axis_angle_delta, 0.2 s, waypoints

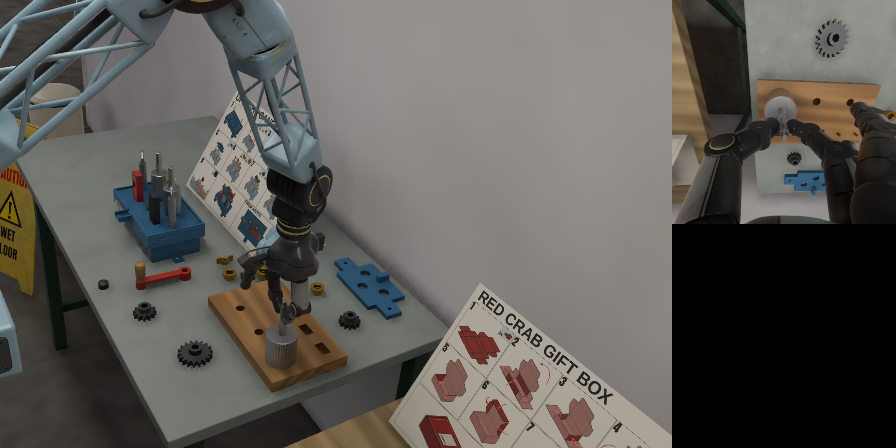R 639 2 153, 0 7 -100, 1 100 7, 6, tips 0 -17 175, 30 95 176, 0 13 178, -30 96 176. Base. Camera 86 -879 973, 51 69 -52, 83 -54 10

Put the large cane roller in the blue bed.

position: 0.0 0.0 1.0; rotation: -0.38 -0.92 -0.08 0.1; gripper: 0.0; thumb: 0.0 2.3 -1.2; index: 0.0 0.0 0.0; middle: 0.0 -3.5 -2.0; ring: 0.0 -0.1 0.1
base: 0.0 0.0 0.0
